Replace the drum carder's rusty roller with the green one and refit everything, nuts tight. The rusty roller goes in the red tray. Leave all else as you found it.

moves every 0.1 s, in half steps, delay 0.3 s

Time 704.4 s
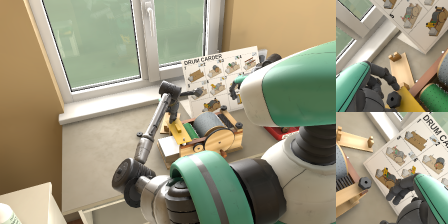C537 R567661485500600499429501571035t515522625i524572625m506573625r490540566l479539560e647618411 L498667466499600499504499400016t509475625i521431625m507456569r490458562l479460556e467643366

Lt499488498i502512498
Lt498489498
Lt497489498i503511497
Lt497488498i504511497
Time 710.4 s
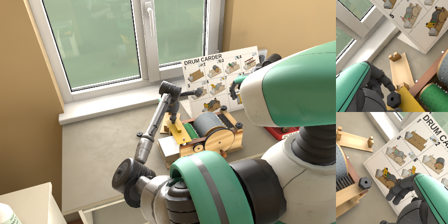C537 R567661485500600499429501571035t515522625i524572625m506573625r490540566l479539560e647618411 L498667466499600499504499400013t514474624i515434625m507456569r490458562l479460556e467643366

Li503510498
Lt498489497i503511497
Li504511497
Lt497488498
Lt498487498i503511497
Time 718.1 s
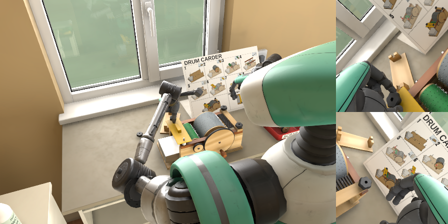C537 R567661485500600499429501571035t515522625i524572625m506573625r490540566l479539560e647618411 L498667466499600499504499400012t513473625i518436626m507456569r490460562l479459556e467643366

Lt497485498i502513497
Lt499485498i500512497
Lt496496500i503502500
Lt495499500i504499500
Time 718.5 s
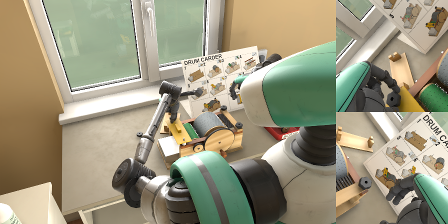C537 R567661485500600499429500571035t515522625i524572625m506573625r490540566l479539560e647618411 L498667465499600499504499400007t504470625i526440626m507456569r490459563l479459556e467643366

Lt495500500i505497500
Lt499502499i501495499
Lt506506500i494492500
Lt514508500i487492500
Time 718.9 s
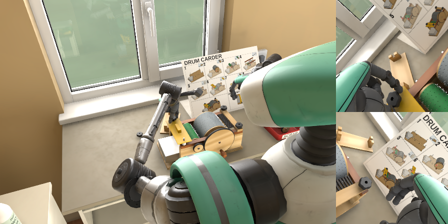C537 R567661485500600499429501571035t515522625i524572625m506573625r490540566l479539560e647618411 L498667466499600499504499400006t497469625i532440626m507456569r490459563l479459556e467643366

Lt517507499i485494500
Lt512502499i490500500
Lt506495499i496506499
Lt502489498i501512498
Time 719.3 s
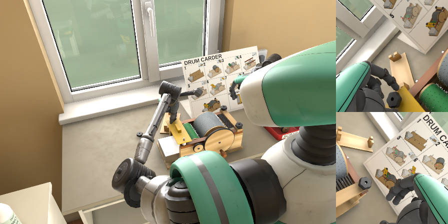C537 R567661485500600499429501571035t515522625i524572625m506573625r490540566l479539560e647618411 L498667466499600499504499400017t511476625i519431626m507456569r490459563l479459556e467643366

Lt501488498i502512498
Lt498490498
Lt497490498i502511497
Lt496489498i503511497
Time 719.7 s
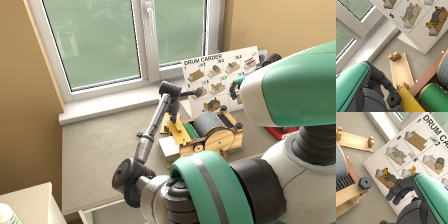C537 R567661485500600499429501571035t515522625i524572625m506573625r490540566l479539560e647618411 L498667466499600499504499400012t516473624i516435626m507456569r490459563l479459556e467643366

Lt495488498i504511497
Lt495487498i505512497
Lt495486498i505512497m500500501
Lt497485498i504513497
Lt499485498i502512497
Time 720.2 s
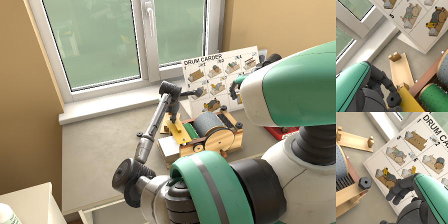C537 R567661485500600499429501571035t515522625i524572625m506573625r490540566l479539560e647618411 L498667465499600499504499400011t511473625i519436626m507456569r490459563l479459556e467643366

Li500511497
Lt496498500i503499500
Lt494501500i504497501
Lt496502500i503495501
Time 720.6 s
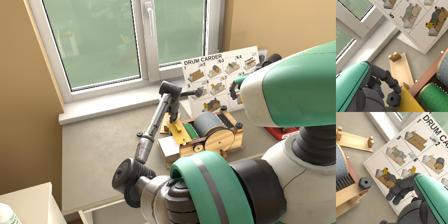C537 R567661485500600499429500571035t515522625i524572625m506573625r490540566l479539560e647618411 L498667465499600499504499400004t503468625i528442625m507456570r490459563l479459556e467643366

Lt503505500i497493500
Lt511507500i489492500
Lt516507500i484493500
Lt515504499i488497500
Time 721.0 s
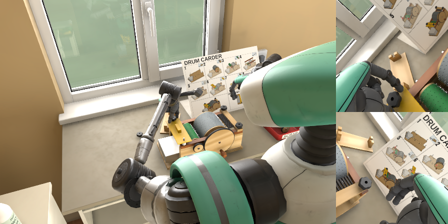C537 R567661485500600499429501571035t515522625i524572625m506573625r490540566l479539560e647618411 L498667466499600499504499400008t498470625i531438626m507456570r490459563l479459556e467643366

Lt509498499i494503499
Lt503491498i499509498
Lt500488498i501513498
Lt498489498
